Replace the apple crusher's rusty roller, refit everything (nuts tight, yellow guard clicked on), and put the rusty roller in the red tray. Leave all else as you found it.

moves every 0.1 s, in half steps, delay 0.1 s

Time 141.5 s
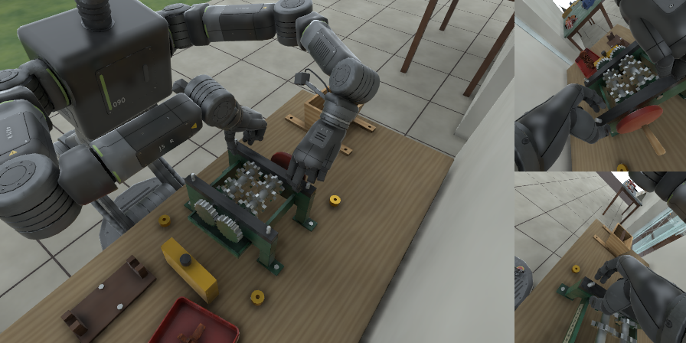C549 R495631386500600500563500578036t516521624i524572626m507572625r490541560l479539554e423592317 L530628360500600500561500579034t515478624i524429625m506428625r490458560l478460554e526584451

R490438493500502500500r500500504l500500502 L532452582500460500500r500500504l500500503e511468602
R483438486500502500500r500500502l500500502 L546478611500446500500r500500502l500500502
R471452476500506500500r500500502 L551498628500440500500r500500502
R458464465500508500500e452482478 L552500631500438500500r500500502e492498651
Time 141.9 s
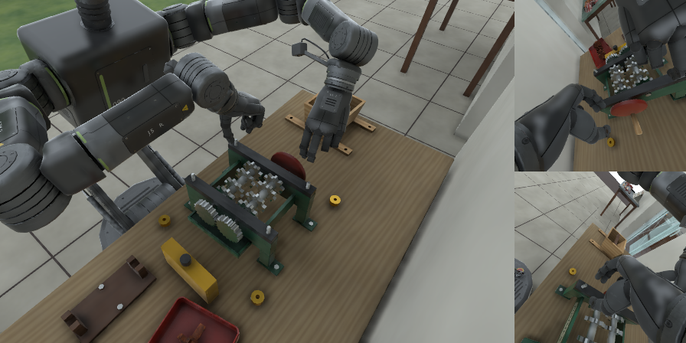C549 R493621384501600500564500577036t515521624i524572626m506572625r490541564l478539557e421587317 L537622376500600500537500593035t515478624i524429625m506429625r490459564l478460558e528580468

R445480453500510500500l501500502e438492470 L550500630500436500500l501500501e480498641
R439488444500510500500r500500501e426498467 L551500628500436500500r500501501e471506630
R434496441500512500500e420506468 L551502628500436500500e465516621
R434498441499512502500e418508471 L551502628500438500500r500501501l500501501
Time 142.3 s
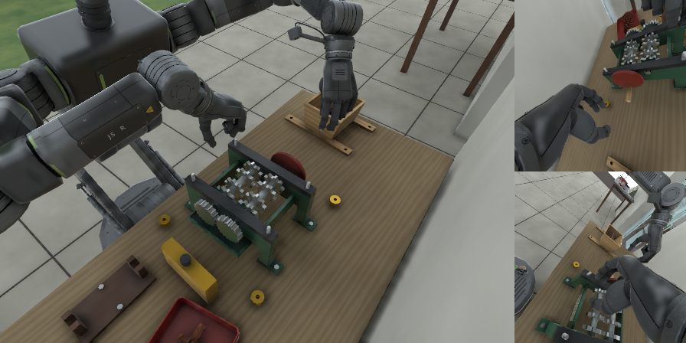C549 R483618375501600500569499572036t515521624i524572626m506572625r490541566l479539559e409585311 L547623402500600499495501600035t515478624i524429625m506429625r490459565l479460559e524580496

R431498442499512502500e413508475 L553500629500436500500
R431498442502512501500 L551500628502436501500
R432498440500512500500 L552502627503438499500
R434498441500512500500 L550508623503440499500
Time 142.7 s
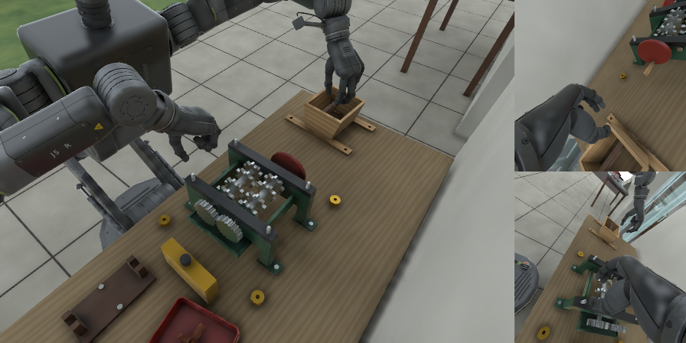C549 R470618364501600500575499566036t515521624i524572626m506572625r490541566l479539559e392587306 L557623427500600499454501589035t515478624i524429625m506429625r490460566l478461560e516587517

R437498446499510502500 L542528603503450499500
R442498449499510502500 L531550579502462501500
R452500456499508502500 L518566546503478499500
R463500468500506500500 L508568520501490498500
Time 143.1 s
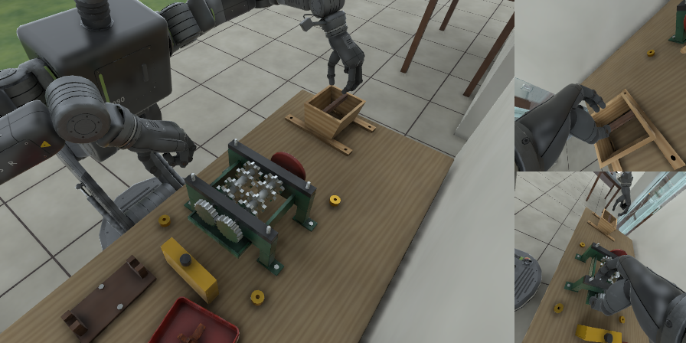C549 R459618353501600499580500561036t515521624i524572626m506572625r490541566l479539559e376591304 L565630446500600499429501570035t515478624i524429625m506429625r490460566l478461560e509596528

R478498483 L499544504
L497518501
R497498498 L498500499500500500500
hold
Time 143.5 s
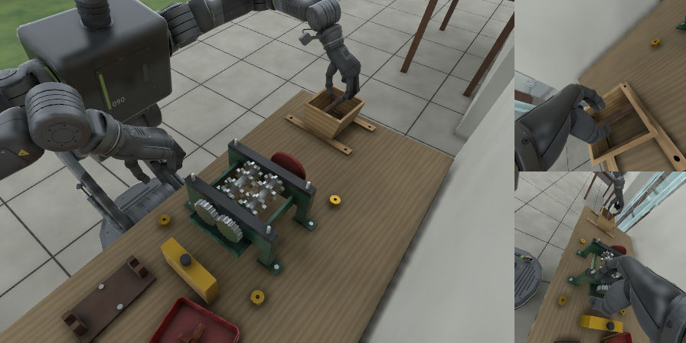C549 R455618350501600500581500559036t515521624i524572626m506572625r490541566l479539559e369592305 L566638447501600499427501568035t515478624i524429625m506429625r490460566l478461560e507599530

hold
hold
L497516501
L497534501503500499500
L497546501
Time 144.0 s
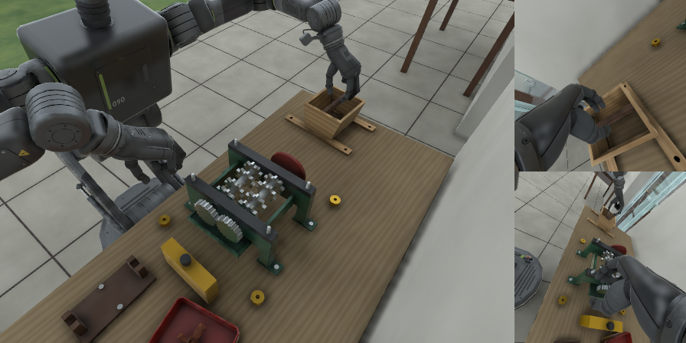C549 R456618350500600500581500559036t515521624i524572626m506572625r490541566l479539559e369592305 L566639447500600499427501568035t515478624i524429625m506429625r490460566l478461560e507599530

L498538499
L497524501
hold
hold
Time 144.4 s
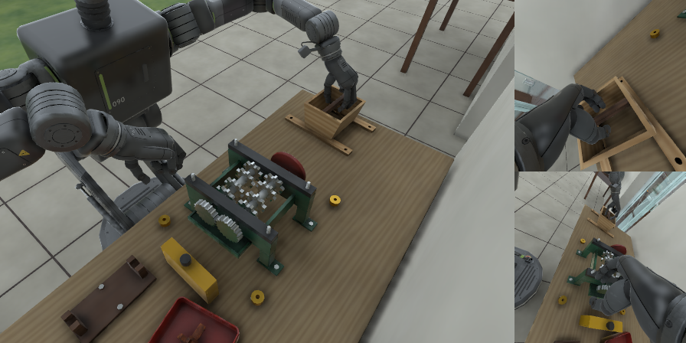C549 R456618350500600500581500559036t515521624i524572626m506572625r490541566l479539559e369592305 L566647447500600501427500568035t515478624i524429625m506429625r490460566l478461560e507600530

hold
hold
L498496499
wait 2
L498496499t500495500i500505500m500504500
hold
Lt500495500i500505500m500505500
